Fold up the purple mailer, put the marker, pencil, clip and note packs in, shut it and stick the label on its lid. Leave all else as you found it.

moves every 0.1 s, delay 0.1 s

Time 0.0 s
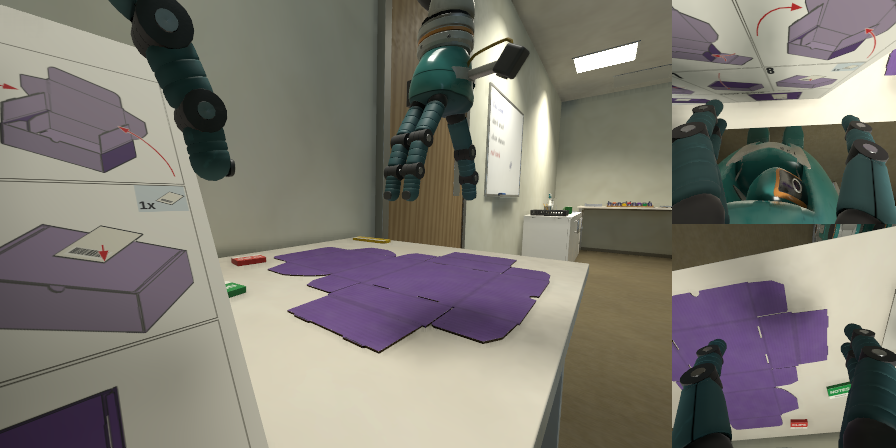C506 R528499335500600499423499436126t500425646i512574647m488574647e595425303 L469496273500600499577501564126t500575645i512426647m488426647e400453250 E460505

hold
R500497500e504503503 L500497500
R500489500e508505508 L500489500e502495500
R500480500501500501500e510502510 L500480500501500501500e503490500
R500475500e509495509 L501475500e504483498
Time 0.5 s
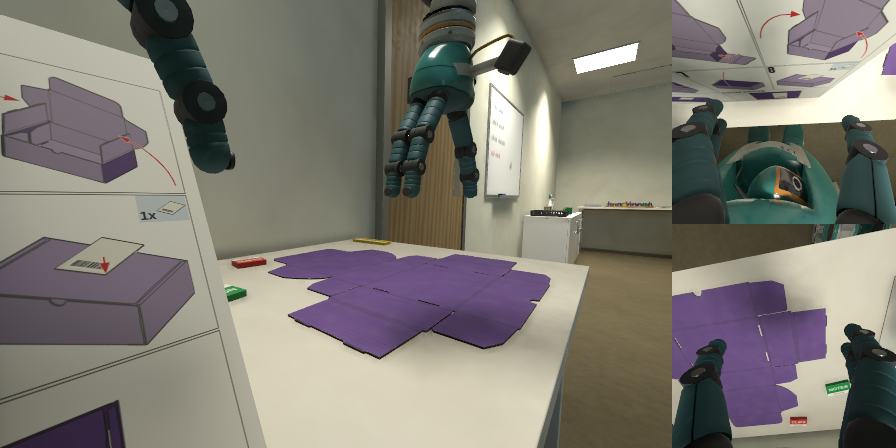C506 R529498334500600499423499436126t500425646i512574647m488574647e596427304 L469495273500600499577501564126t500575645i512426647m488426647e400454250 E460505

R501474499e506490508 L501474499e503479496
R501477500e504489509 L500477500e502480495
R500482500e503490510 L499482500e502483494
R499490501499500499500e501493512 L499490501499500499500e501488494
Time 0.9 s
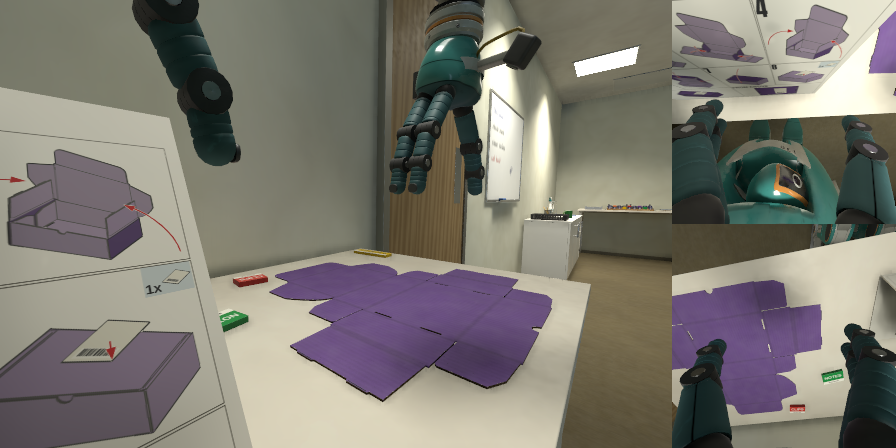C506 R530497333499600500423499436126t500425646i512574647m488574647e600434307 L470494271499600500577501564126t500575645i512426647m488426647e403455248 E460505

R499499501e499499509 L500499501e500497497
Le500503500
hold
hold
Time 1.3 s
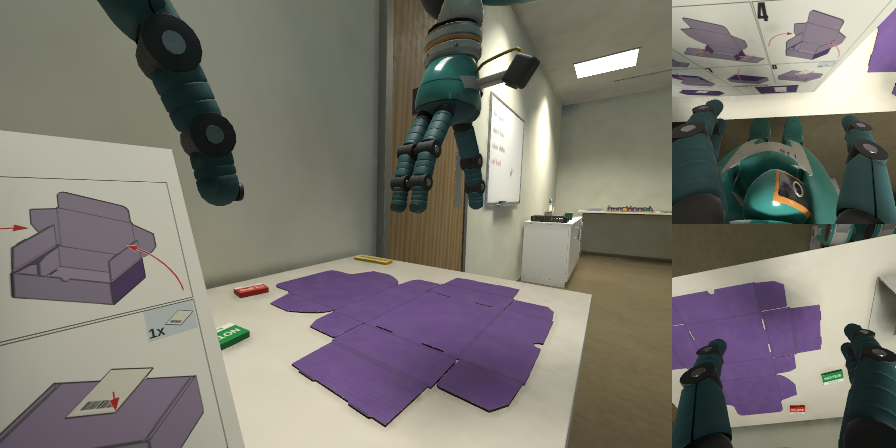C506 R530501333500600499423499436126t500425646i512574647m488574647e601439310 L470499271500600499577501564126t500575645i512426647m488426647e403460245 E460505

hold
hold
B500498500
B499496500
B498494501
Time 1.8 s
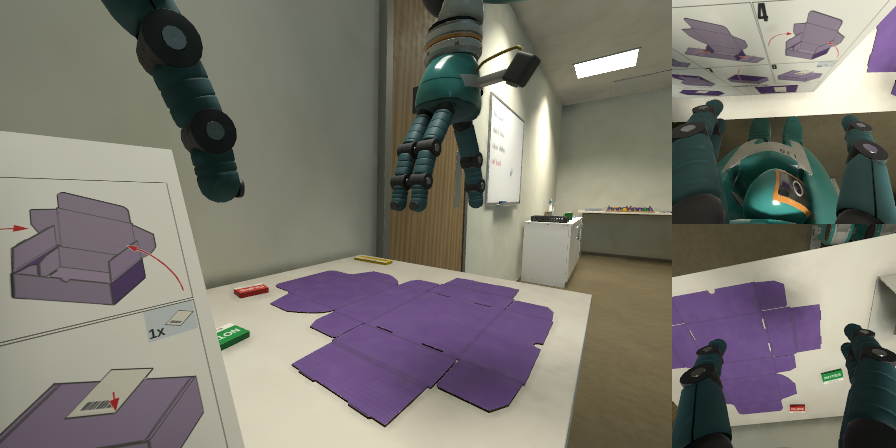C506 R530501333500600499423499436126t500425646i512574647m488574647e601439310 L470498271500600499577500564126t500575645i512426647m488426647e404460246 E460505

B498492501
B497489501
B497487501
R501500500 B496485501
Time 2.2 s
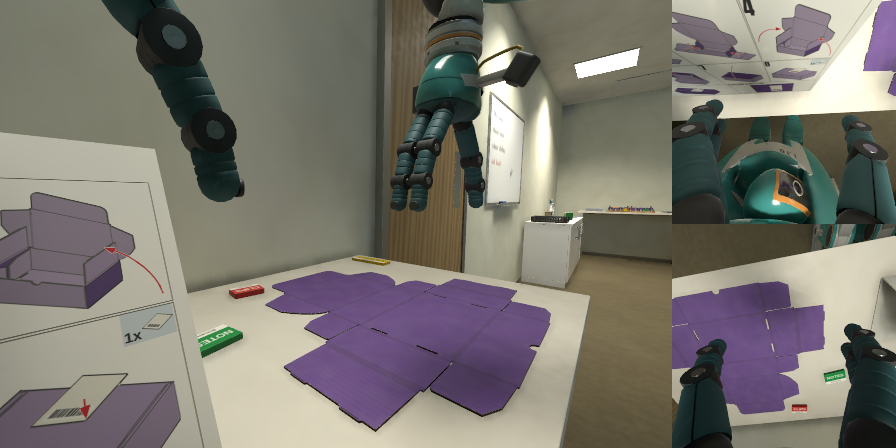C506 R530501333500600499423499436126t500425646i512574647m488574647e601439310 L470498271500600499577500564126t500575645i512426647m488426647e404459246 E460505

B496482502
B495480502
B495479502
L500500500 B494477502
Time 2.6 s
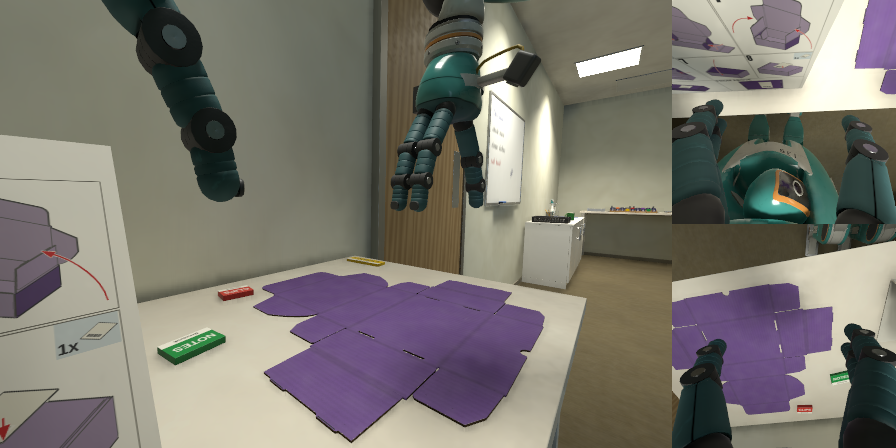C506 R530501333500600499423499436126t500425646i512574647m488574647e601439310 L470498271500600499577500564126t500575645i512426647m488426647e403459246 E460505

B494475502
B493473503
B493471503
B492470503
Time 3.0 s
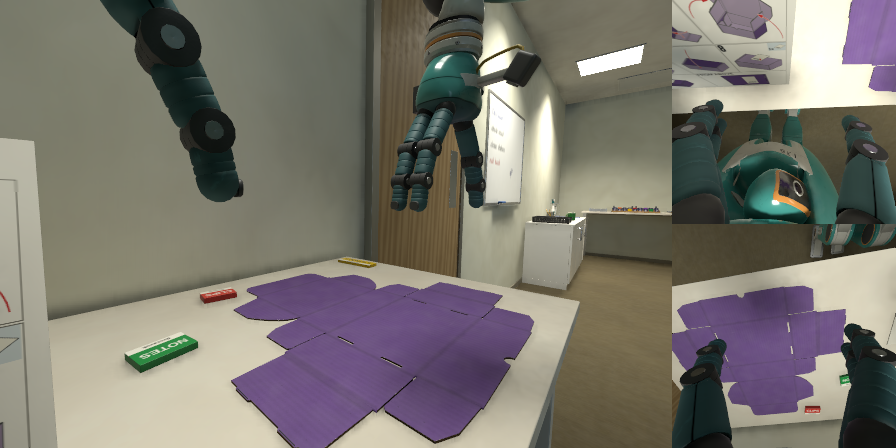C506 R530501333500600499423499436126t500425646i512574647m488574647e601439310 L470498271500600499577500564126t500575645i512426647m488426647e403460245 E460505

B492468503
B492467503
B492466503
B491464503
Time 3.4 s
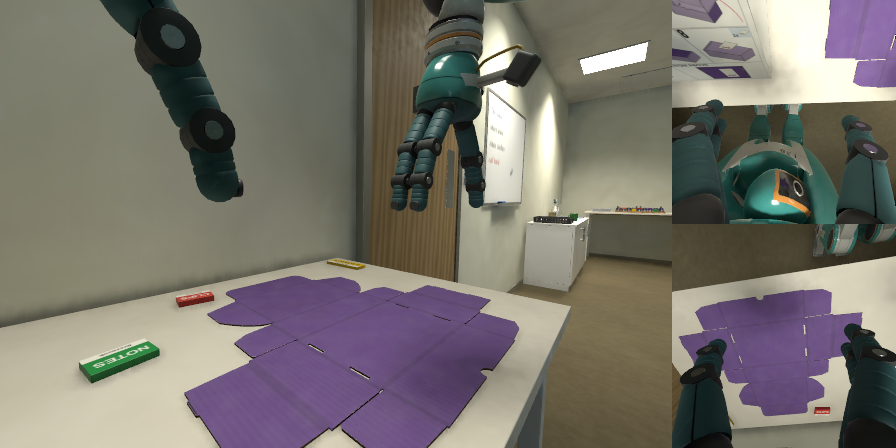C506 R530501333500600499423499436126t500425646i512574647m488574647e601439310 L470498271500600499577500564126t500575645i512426647m488426647e403460245 E460505

B491463503
B491463503
B491462504
B490461504
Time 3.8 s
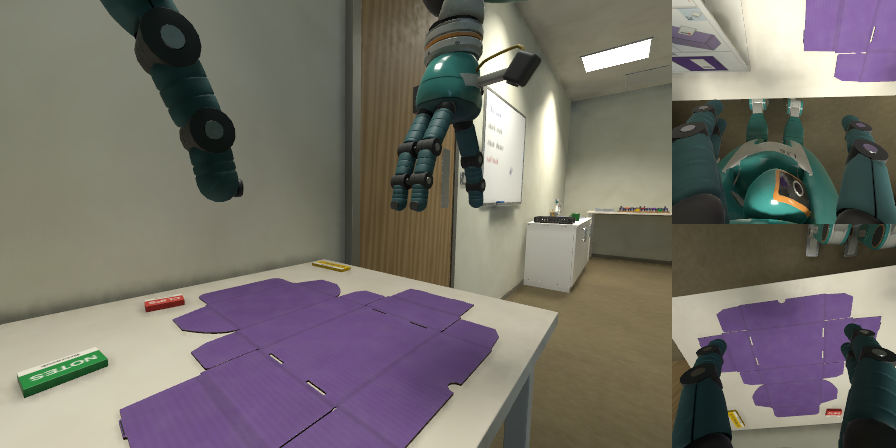C506 R530501333500600499423499436126t500425646i512574647m488574647e603439311 L470498271500600499577500564126t500575645i512426647m488426647e405460246 E460505

B490461504
B490461504
B490460504
B490460503
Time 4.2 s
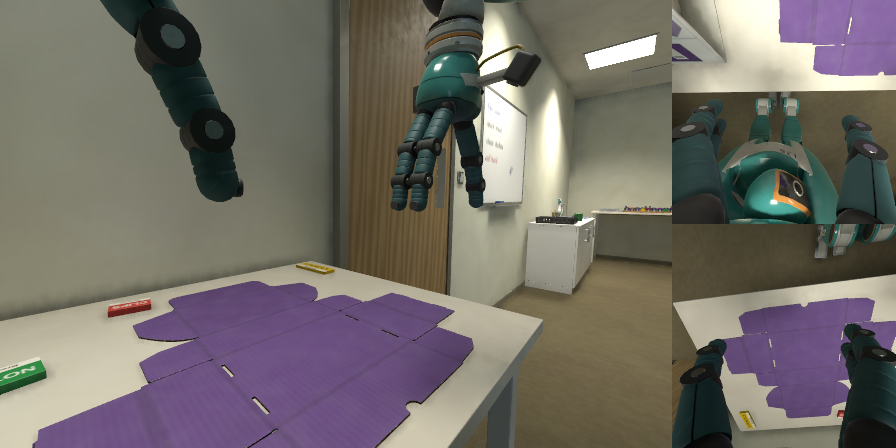C506 R530501333500600499423499436126t500425646i512574647m488574647e603439311 L470498271500600499577501564126t500575645i512426647m488426647e405459246 E460505

B490460503
B490460504
B491461504
B491462504
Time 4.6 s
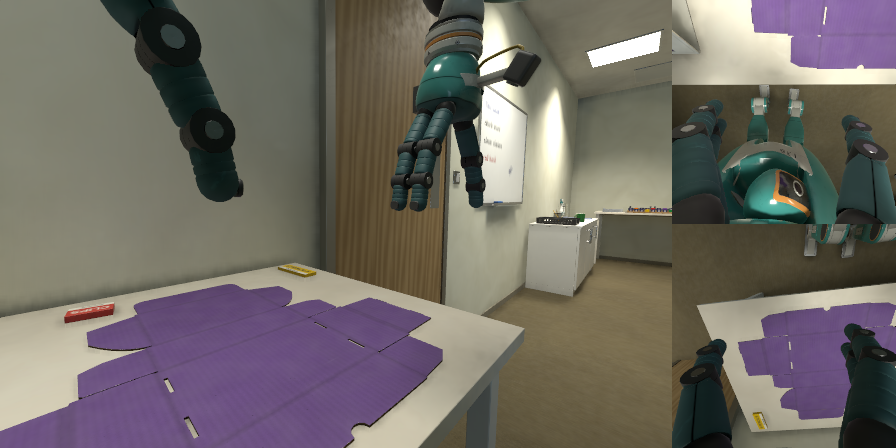C506 R530501333500600499423499436126t500425646i512574647m488574647e603439311 L470498271500600499577500564126t500575645i512426647m488426647e405459246 E460505

B491462503
B491463503
B491464503
B491464504
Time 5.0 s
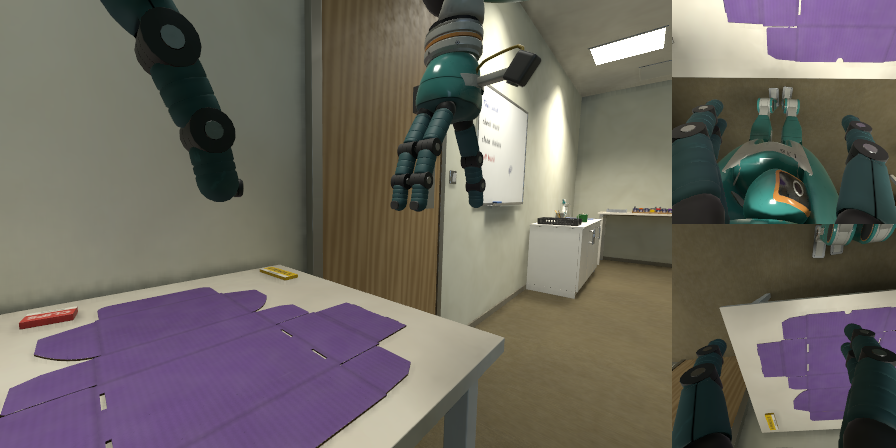C506 R530501333500600499423499436126t500425646i512574647m488574647e601439309 L470498271500600499577500564126t500575645i512426647m488426647e403459245 E460505

B491465504
B492467503
B492469502
B492470503
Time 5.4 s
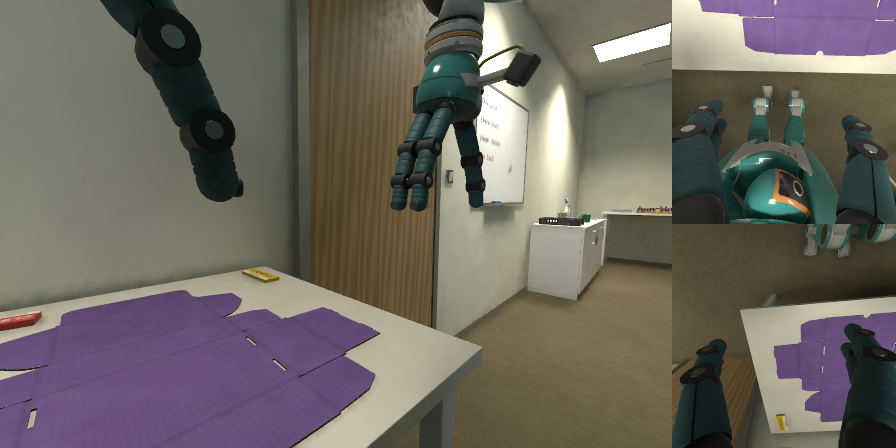C506 R530501333500600499423499436126t500425646i512574647m488574647e601439309 L470498271500600499577501564126t500575645i512426647m488426647e403459245 E460505

B493471503
B494473503
B494475502
B494477502
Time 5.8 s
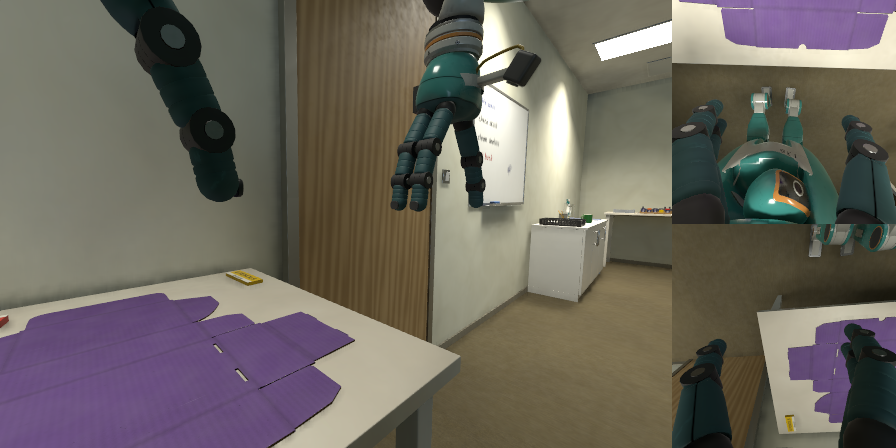C506 R530501333500600499423499436126t500425646i512574647m488574647e601439309 L470498271500600499577501564126t500575645i512426647m488426647e403459245 E460505

B494478502
B495480502
B496483502
B496485501
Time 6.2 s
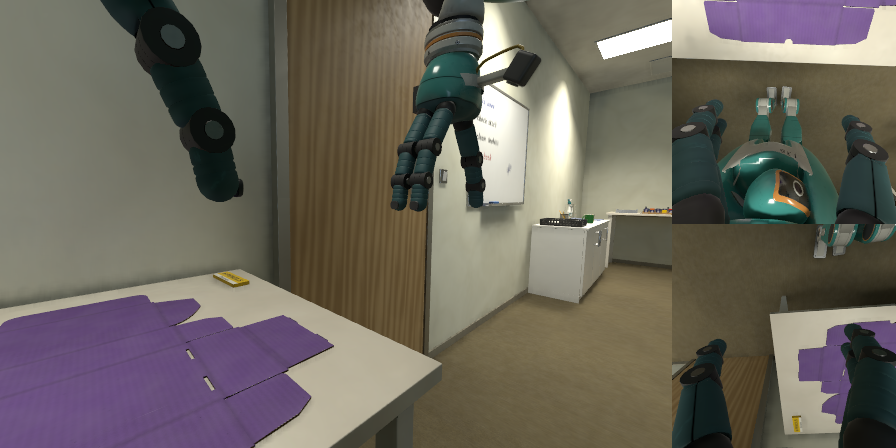C506 R530501333500600499423499436126t500425646i512574647m488574647e601439309 L470498271500600499577501564126t500575645i512426647m488426647e403459245 E460505

B497487501
B498489501
B498492501
B498494500
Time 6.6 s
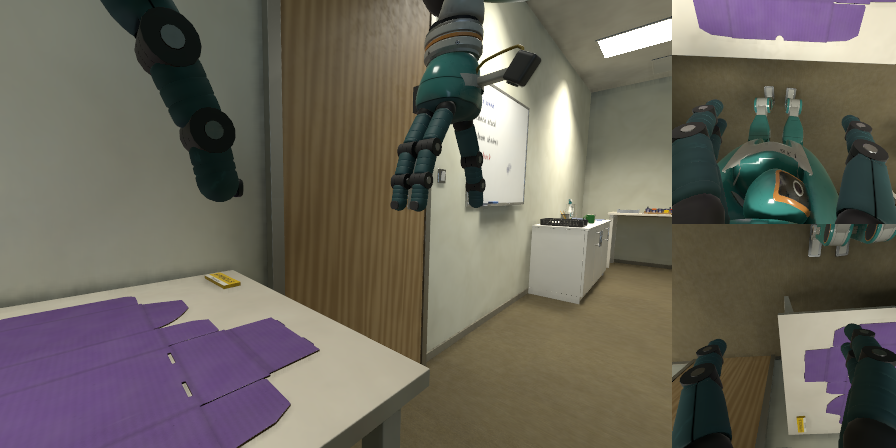C506 R530501333500600499423499436126t500425646i512574647m488574647e601439310 L470498271500600499577501564126t500575645i512426647m488426647e403459245 E460505

B499496500
hold
hold
hold
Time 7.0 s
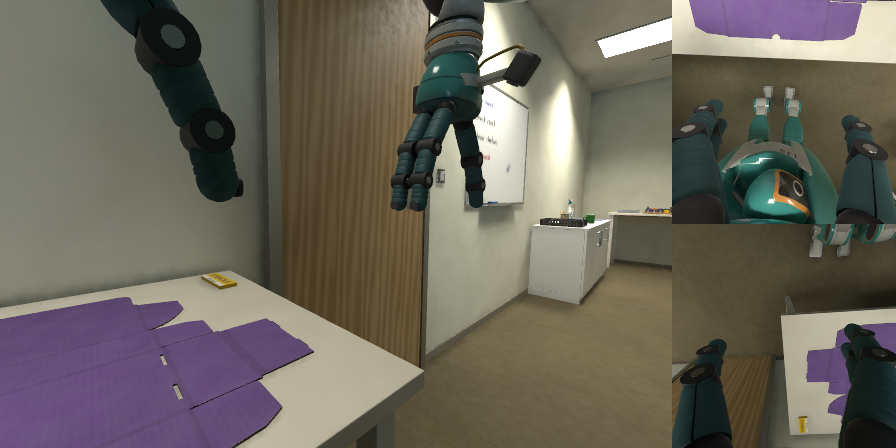C506 R530501333500600499423499436126t500425646i512574647m488574647e601439309 L470498271500600499577501564126t500575645i512426647m488426647e403459245 E460505

hold
hold
hold
hold
hold
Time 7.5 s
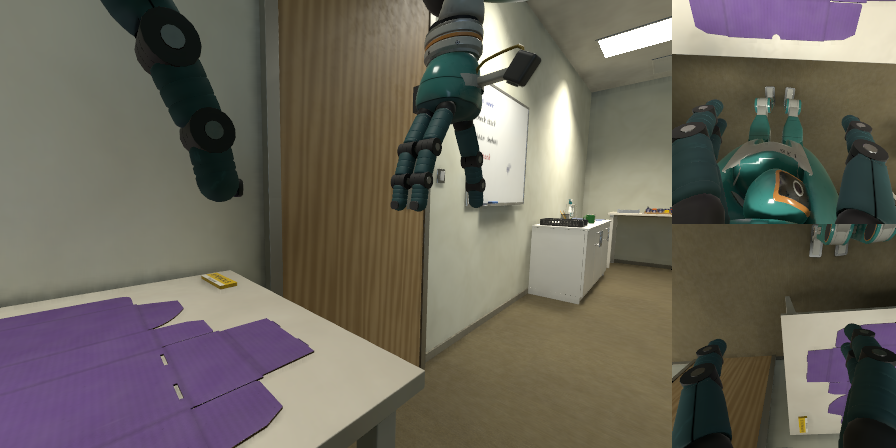C506 R530501333500600499423499436126t500425646i512574647m488574647e601439309 L470498271500600499577500564126t500575645i512426647m488426647e403459245 E460505

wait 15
Rt500504500i500496500m500496500 L477510504499488500500t500496500i500504500m500504500e483488480
Rt500512500i500488500m500488500 L453519509497475499500t500488500i500512500m500512500e469485463
L443521510497470499500t500488500i500512500m500512500e467499461
Rt500510499i500490499m500490499 L444521510497471499500t500490500i500511500m500511500e473511467
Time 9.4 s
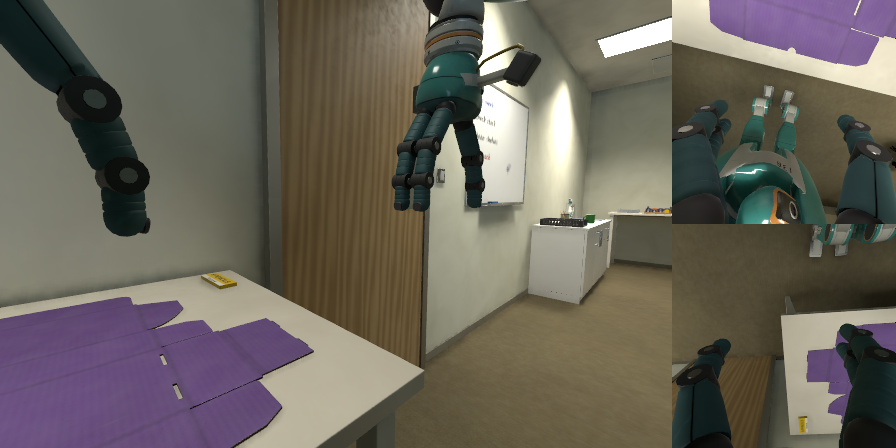C506 R530501333500600499423499436122t500430646i512569647m488569647e601439309 L460502273500600497563502577122t500570646i512431647m488431647e396456237 E460505

Rt500507499i500490499m500490499 L444522510498471499500t500493500i500511500m500511500
Rt500506500i500489500m500489500 L445523510498471498500t500494500i500511500m500511500
Rt500506500i500488500m500488500 L445522510498471498500t500494500i500511500m500511500
Rt500506500i500487498m500487498 L445521509498471498500t500494500i500511499m500511499
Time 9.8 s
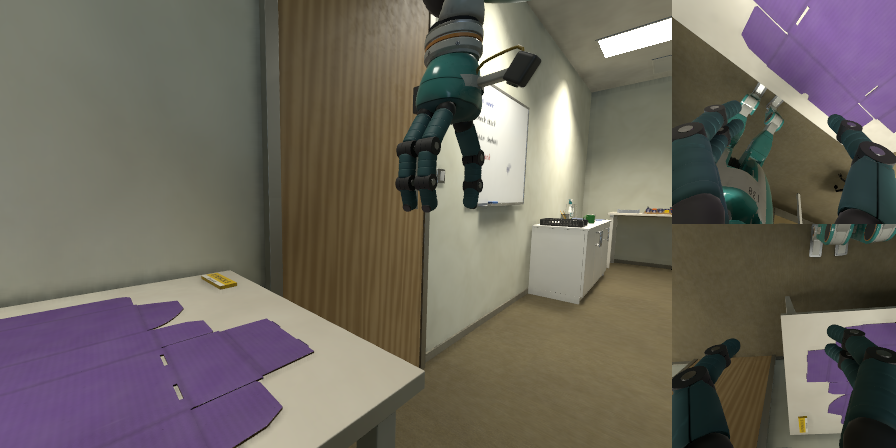C506 R530501333500600499423499436094t500442645i512553646m488553646e601439309 L433514278506600494518505598093t500558646i512447647m488447647e386462223 E460505

Rt500507500i500488494m500488494 L445521509498471498500t500493499i500511494m500511494
Rt500508500i500487488m500487488 L445522510499471498500t500492500i500512490m500512490
Rt500509499i500488486m500488486 L444522510499471498500t500491499i500513485m500513485
Rt500509496i500491490m500491490 L445522509499471497500t500491496i500510489m500510489
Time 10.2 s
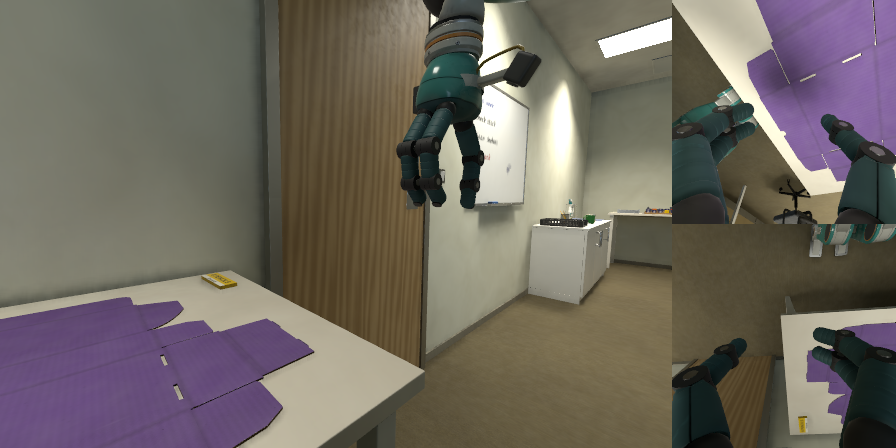C506 R530501333500600499423499436072t500449646i512538641m488538641e601439309 L412522281511599495480508598073t500551646i512460642m488460642e381468214 E460505

Rt500509492i500497495m500497495 L445522509500471497500t500491492i500503493m500503493
Rt500510488i500498498m500498498 L450520508500473498500t500491489i500502498m500502498
Rt500512489 L469512505500483499500t500488488
Rt500511498i500495499m500495499 L490504502t500489497i500506499m500506499
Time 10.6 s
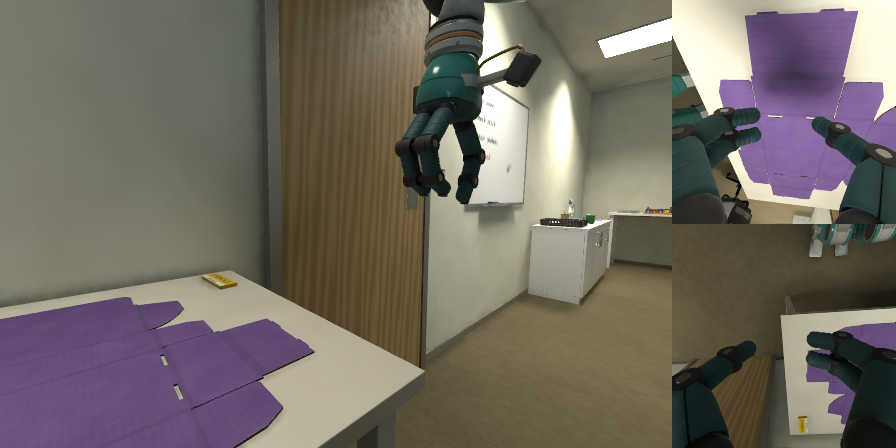C506 R530501333500600499423499436049t500463636i512530631m488530631e601439309 L386532285518598500438511578051t500537636i512469631m488469631e380473211 E460505

Rt500496504i500499500m500499500 Lt500503503i500501500m500501500
Rt500497500 Lt500502500
Rt500500494 L501500500t500500495
Rt500504493 Lt500496494
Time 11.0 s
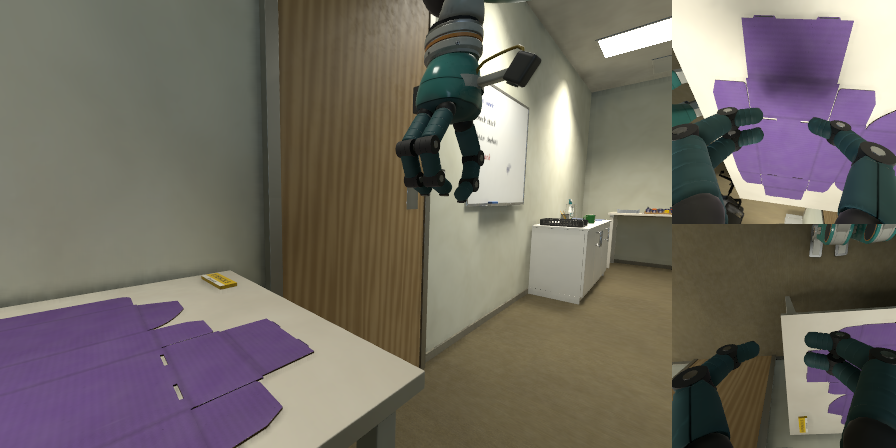C506 R530501333500600499423499436045t500465636i512528630m488528630e601439309 L385533286517598501437511577045t500534636i512472630m488472630e380474211 E460505

Rt500506497i500496499m500496499 Lt500495497i500505498m500505498
R499501502501501501500t500510497i500491497m500491497 Lt500490497i500510497m500510497
R496503506502501502500t500502499i500499500m500499500 Lt500498499i500501500m500501500
R494504510503502503500t500498500i500504501m500504501 Lt500502500i500496502m500496502
R491506514504503505500t500495501
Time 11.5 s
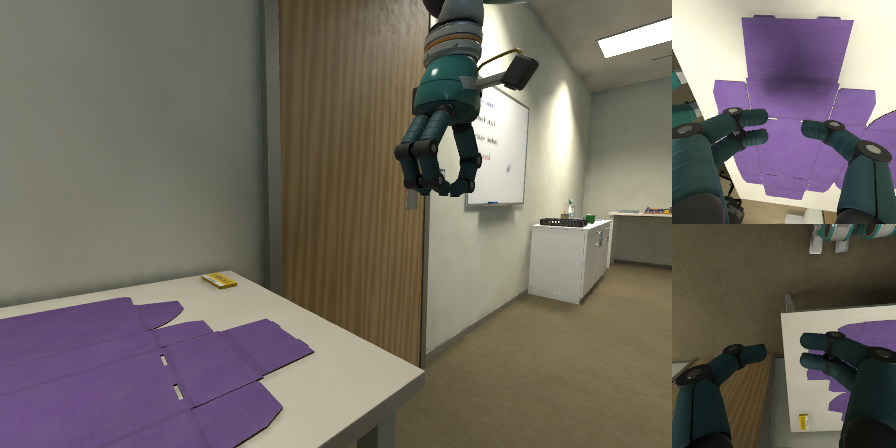C506 R529501333499600500423499436032t500474629i512523629m488523629e601439310 L386533286517598501437510577032t500526629i512477629m488477629e380473211 E460505

R489508518505504506500 Li500496501m500496501
R487510521506504507500
R484510525508505509500
R482510528509505510500
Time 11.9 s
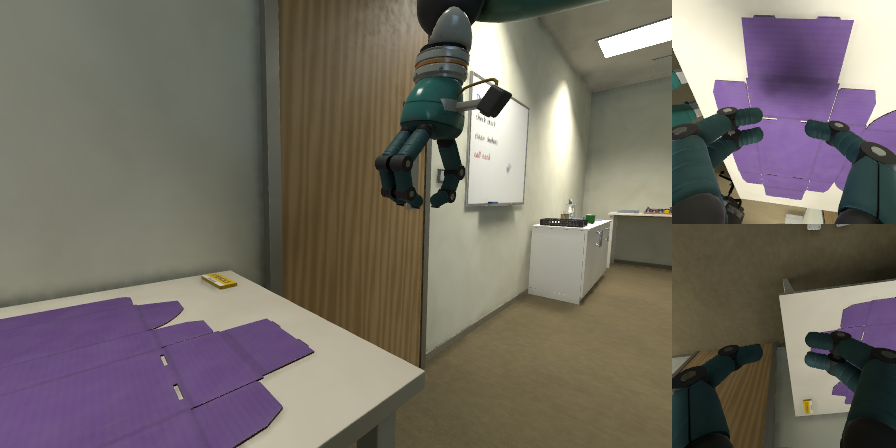C506 R524505342490599508420497441041t500470629i512529630m488529630e601442312 L386533286517599501437510577041t500530630i512471631m488471631e380473211 E460505

R480511530509505511500
R478512532510505513500
R477511533511504514500
R476511533511503515500
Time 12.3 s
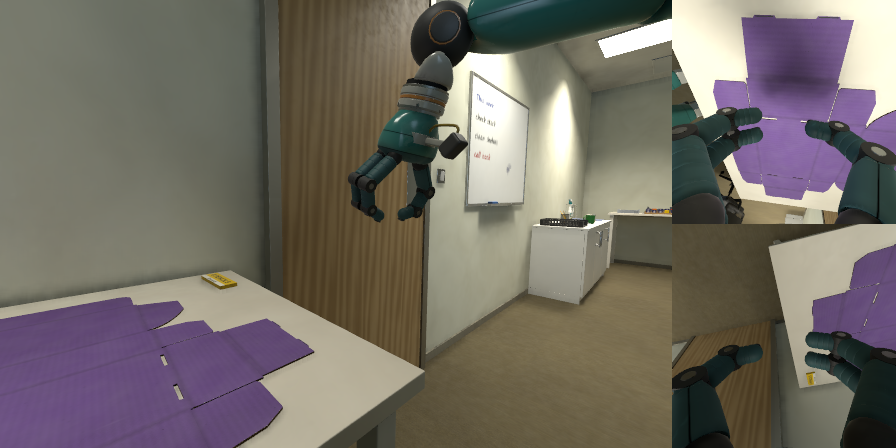C506 R515510355475594523416490447042t500470629i512529630m488529630e599446316 L386533286517599501437510577042t500530630i512471631m488471631e380473211 E460505

R473510532511502516500
R472510530511500517500
R469508526511498519500e497515509
R466502522511496520500e494515510
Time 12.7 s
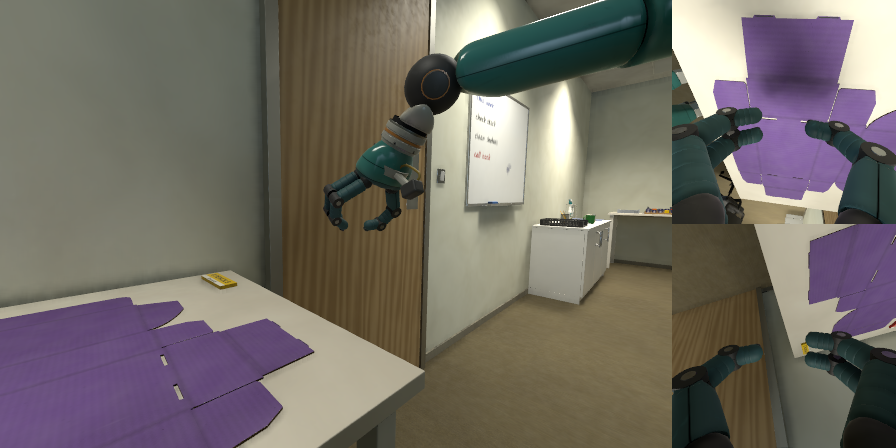C506 R503514370455581538418479447042t500470629i512529630m488529630e598454320 L386533286517599501437510577042t500530630i512471631m488471631e380473211 E460505

R461493518512493521500e493517511
R460489513513490521500e492518511
R458484505513487520500e491518511
R457479497512484520500e487517512
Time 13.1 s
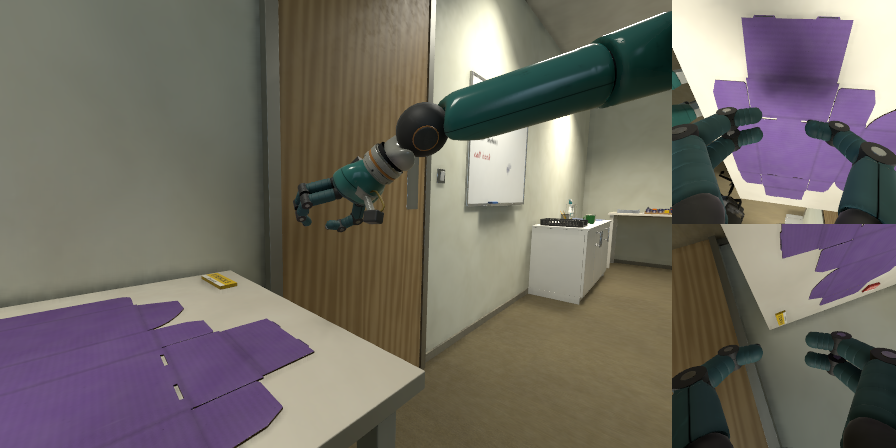C506 R486512378429556544433466434042t500470629i512529630m488529630e595461325 L386532286517599501437510577042t500530630i512471631m488471631e380473211 E460505

R456471491513482519500e486516512
R458467485513480517500
R460467478513477515500
R464472471513475513500e481516511 Le500499500
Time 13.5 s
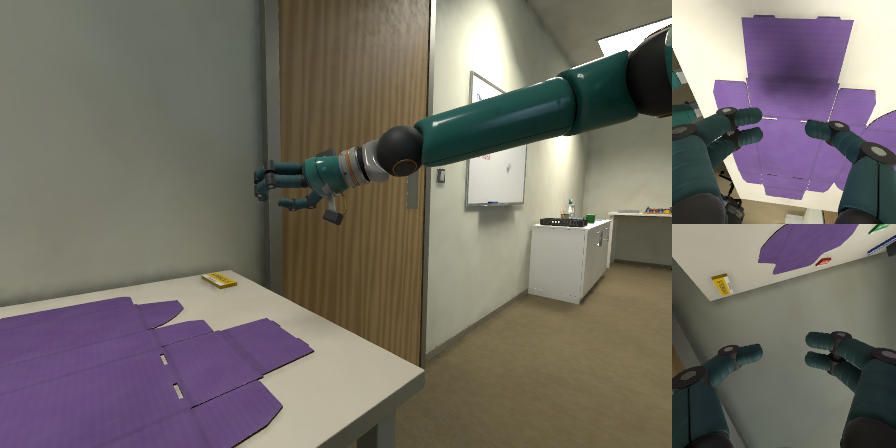C506 R466500374408525529463465414042t500470629i512529630m488529630e589468331 L386532286517599501437510577042t500530630i512471631m488471631e379473211 E460505

R468480464513474510500e481519511
R474491460512474505500e480515510
R478498459512474501500e477510510
R483506459512473498500e477509509
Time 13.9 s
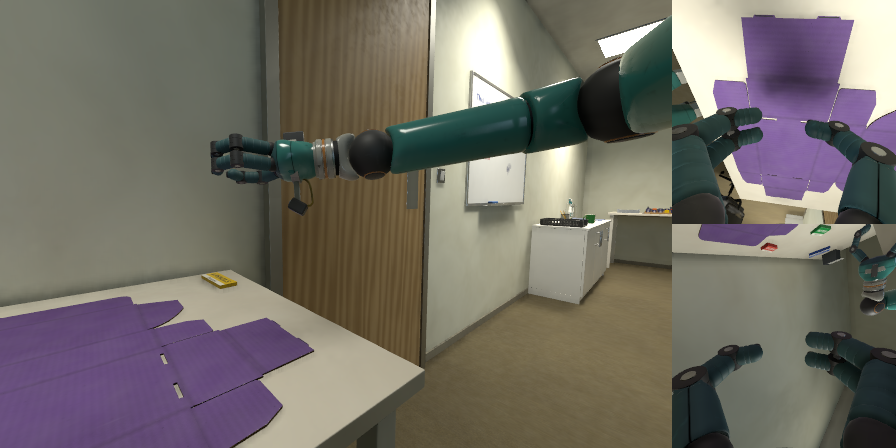C506 R452490358401509494504480402042t500470629i512529630m488529630e580474335 L386532286517598501437511577042t500530630i512471631m488471631e379473211 E460505

R487517461512474494500e474509509
R492523466512476490500e474506508
R497527471512478487500e475504507
R500532477513480484500e475504506
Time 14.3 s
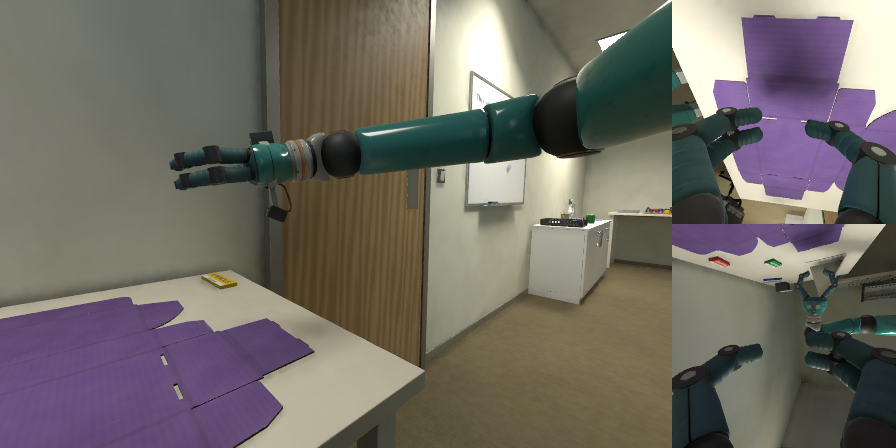C506 R447496340411520460540495409042t500470629i512529630m488529630e569477339 L386532286517599501437510577042t500530630i512471631m488471631e380473211 E460505

R503534484514483482500e475502505
R505534491514485481500e475501504
R507533498513488480500e476500503
R509532504514491480500e478500502
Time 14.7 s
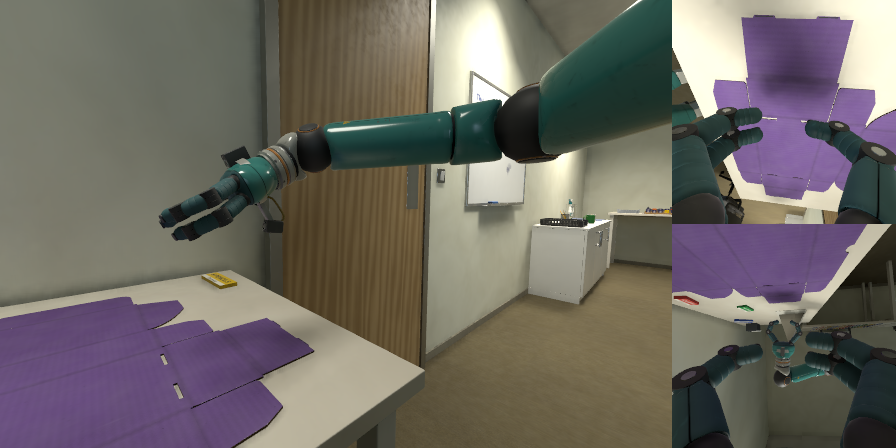C506 R448511332433550445563499422042t500470629i512529630m488529630e559479341 L386532286517599501437510577042t500530630i512471631m488471631e379473211 E460505

R510527508514493480500e477498502
R510524511514495480500e478498501
R510520514514497482500e479498501
R510515516513498483500e482497500
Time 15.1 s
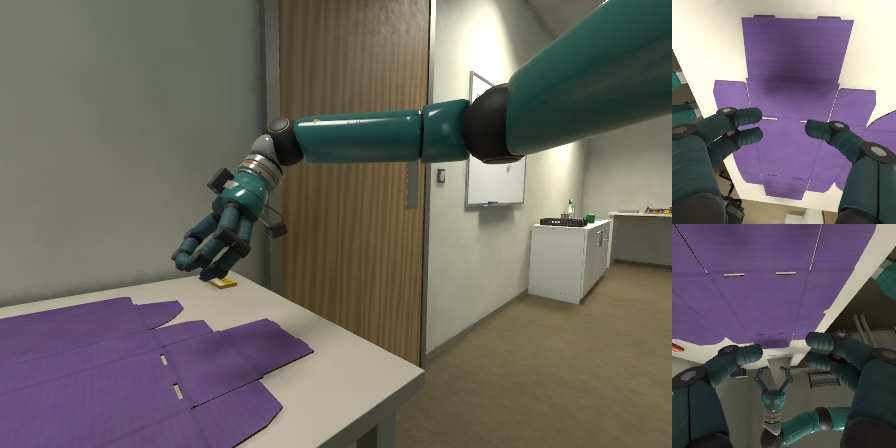C506 R453525335459578452570493429042t500470629i512529630m488529630e549479342 L386533286517598501437511577042t500530630i512471631m488471631e380473211 E460505

R510512517512499484500e482498500
R508508517512500486500e485498499
R507506515511501488500e487498499
R507504513509502489500e489497499
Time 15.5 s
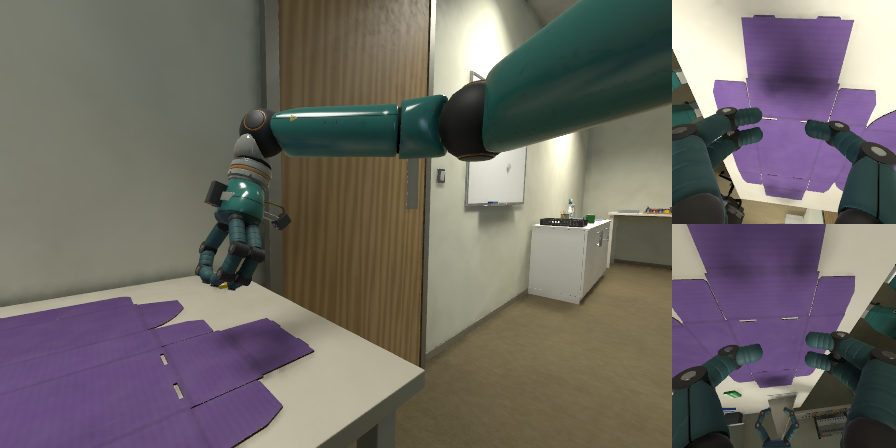C506 R458531343480593468570490429042t500470629i512529630m488529630e542478342 L386532286517599501437510577042t500530630i512471631m488471631e380473211 E460505

R506503512508502491500e490498499
R504501510507502493500e492498499
R504500507505501495500e493499500
R503500505503501496500
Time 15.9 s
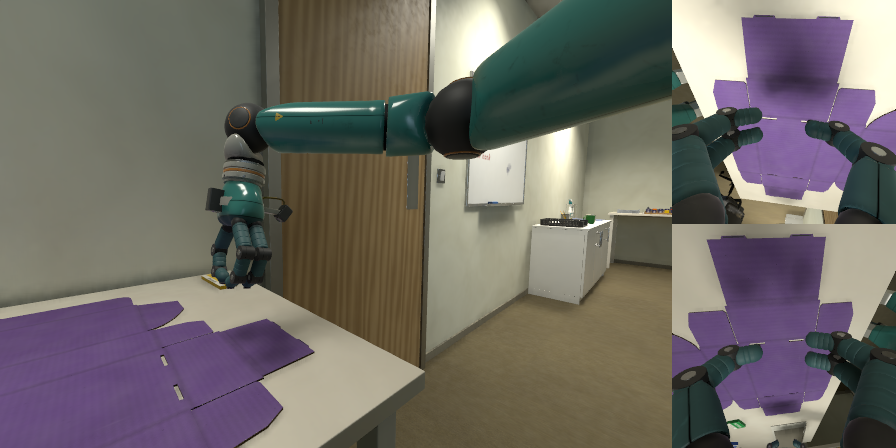C506 R460532348492597479567490426042t500470629i512529630m488529630e538477342 L386533286517599501437510577042t500530630i512471631m488471631e380473211 E460505

R501499503502500498500
hold
hold
E504502
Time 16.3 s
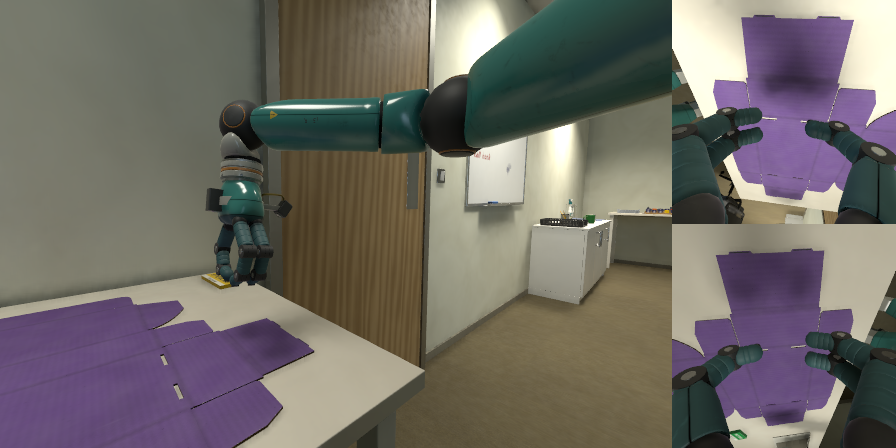C506 R461532350496598483566490425042t500470629i512529630m488529630e536477342 L386532286517598501437510577042t500530630i512471631m488471631e380473211 E460505

E524511
E555526
E588542
E611552
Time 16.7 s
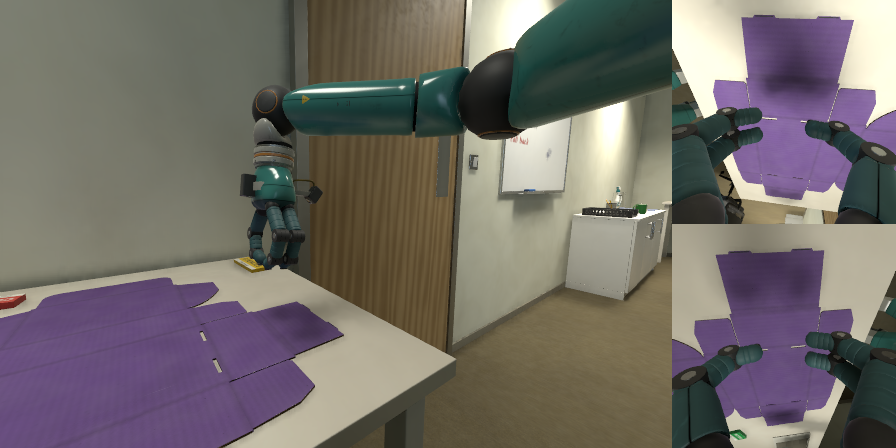C509 R478531354494598484555490417042t500470629i512529630m488529630e551475335 L394531300517598498448510585042t500530630i512471631m488471631e378472227 E468509

E616555
E602548
E571534
hold
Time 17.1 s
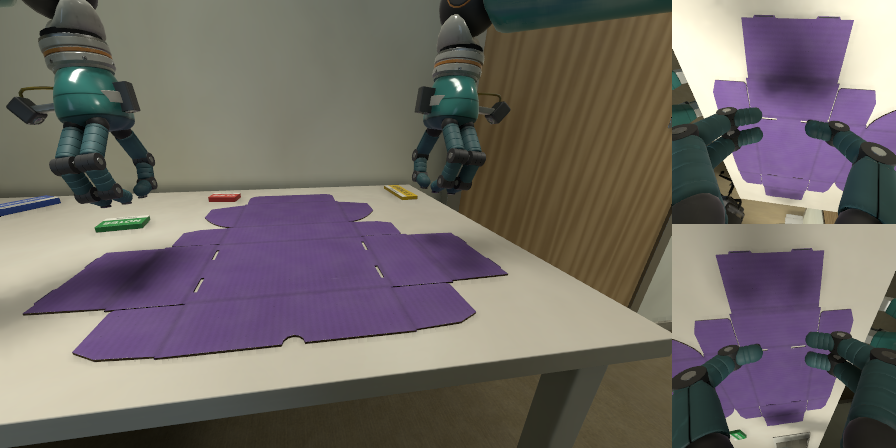C521 R532526350488598488516490402042t500470629i512529630m488529630e591471303 L434526336515598491487510599042t500530630i512471631m488471631e389467276 E492520

hold
hold
hold
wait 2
R500503503 L499502503
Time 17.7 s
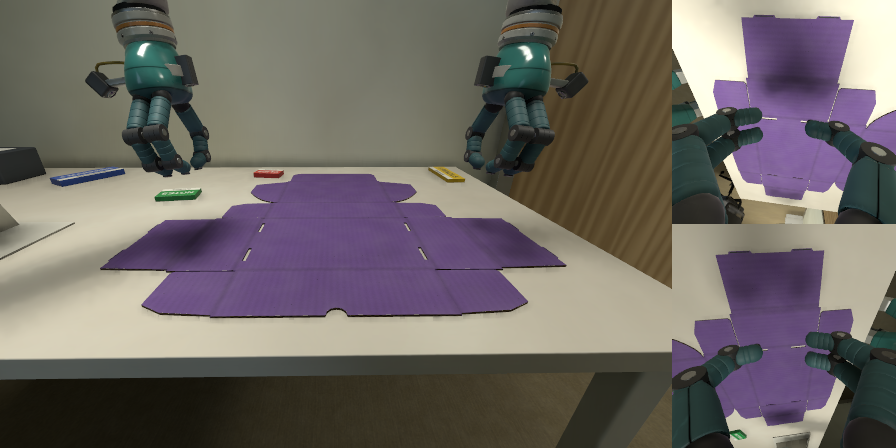C525 R548525345486598489503490401042t500470629i512529630m488529630e600469290 L449525344514598490501510599042t500530630i512471631m488471631e396466290 E500524

R503515518 L495515517
R505527533 L490529532
R506532539 L488533538
R506530538 L488531537
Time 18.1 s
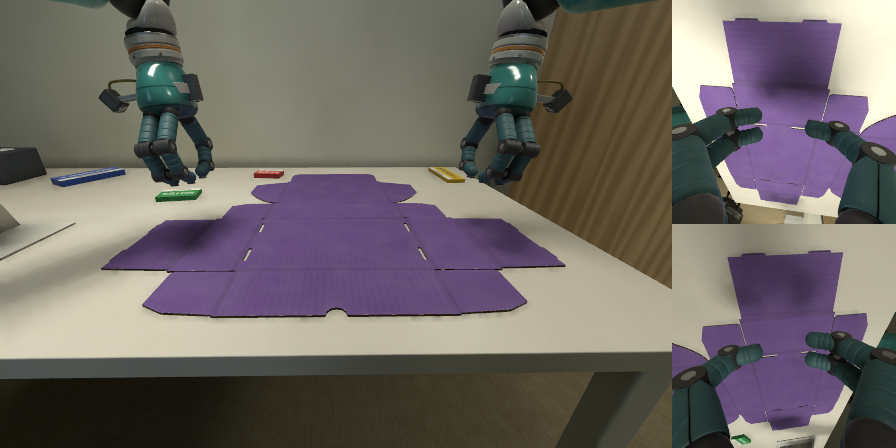C525 R549531352486598489503489401042t500470629i512529630m488529630e594472293 L446531351514598489501511599042t500530630i512471631m488471631e401469293 E500524

R504529525 L492530525
R502530510501499499500 L497530510
R501525502 L499524502
R500517500 L500517500
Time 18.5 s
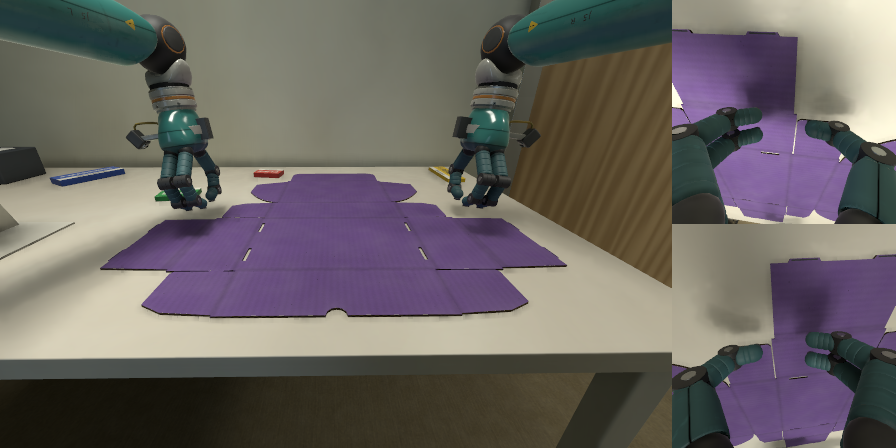C525 R551545363486598489503489401042t500470629i512529630m488529630e581479298 L443545361514598489501511599042t500530630i512471631m488471631e412477297 E500524

R500512500 L500512500
R500512500 L500512500
R499508500 L500509500
R499505500 Lt500501500
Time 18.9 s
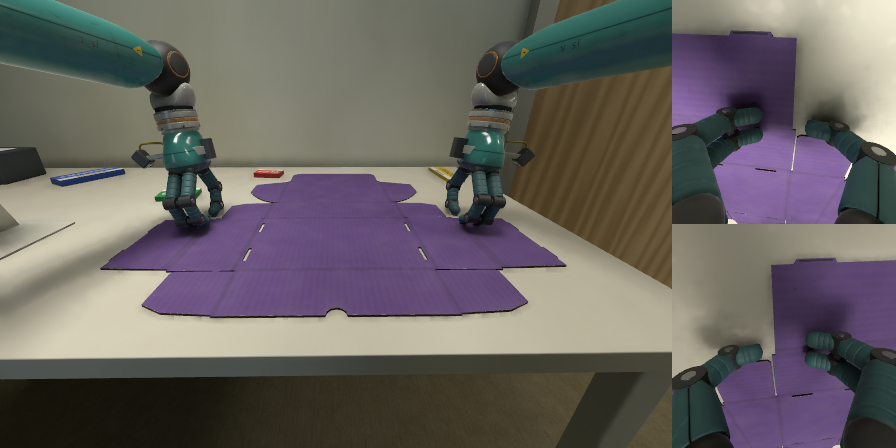C525 R551551363486598489503490401041t500470629i512529630m488529630e579482298 L443551362514599490501510599042t500530629i512470630m488471631e414480297 E500524

Ri500500501
Lt500501501
hold
R500503500t500499502i500500502 L500504500i500501502
R500501500 L499502500
